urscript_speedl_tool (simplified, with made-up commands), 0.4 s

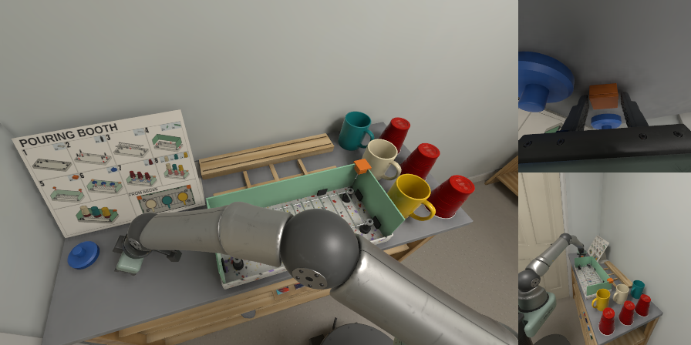R -360 661 232, -56 83 4, -7 0 -100, 47. Base. Camera 682, -1 78 62, 100 1 0

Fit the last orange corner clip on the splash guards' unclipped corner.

speedl(in_tool([-0.021, 0.000, -0.054, 0.00, 0.17, 0.00]), a=5)
rq_move(137)
set_base([0.000, 0.000, 0.000])
